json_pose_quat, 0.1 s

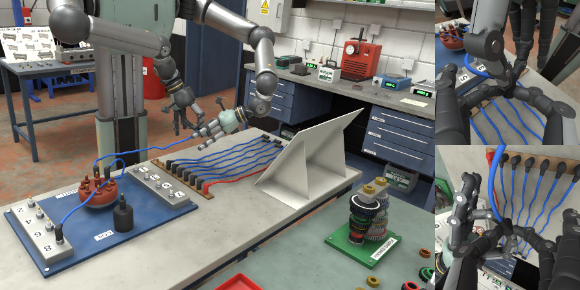R 439 73 198, 31 39 -87, -86 -26 -43, 10, tips 0 -14 144, 23 87 141, 0 13 146, -23 86 141. L 448 80 175, -52 -70 -49, -80 60 -1, 10, tips 0 17 129, 23 -82 144, 0 -11 131, -23 -89 140. Base. Camera 1455 -568 672, -74 53 -41, 56 82 6
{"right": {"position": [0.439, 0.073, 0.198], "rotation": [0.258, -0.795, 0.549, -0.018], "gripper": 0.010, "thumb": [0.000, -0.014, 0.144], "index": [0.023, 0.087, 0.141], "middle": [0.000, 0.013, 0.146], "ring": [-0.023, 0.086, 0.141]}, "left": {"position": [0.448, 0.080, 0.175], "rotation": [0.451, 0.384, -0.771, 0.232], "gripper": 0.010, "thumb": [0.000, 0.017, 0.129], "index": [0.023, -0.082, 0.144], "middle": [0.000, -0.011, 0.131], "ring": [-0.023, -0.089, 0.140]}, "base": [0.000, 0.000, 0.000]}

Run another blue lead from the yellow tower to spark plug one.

{"right": {"position": [0.439, 0.072, 0.199], "gripper": 0.000, "thumb": [0.000, 0.009, 0.132], "index": [0.023, 0.083, 0.143], "middle": [0.000, -0.021, 0.126], "ring": [-0.023, 0.081, 0.144]}, "left": {"position": [0.449, 0.082, 0.175], "rotation": [0.451, 0.385, -0.771, 0.232], "gripper": 0.011, "index": [0.023, -0.081, 0.144], "middle": [0.000, -0.012, 0.131], "ring": [-0.023, -0.089, 0.141]}}
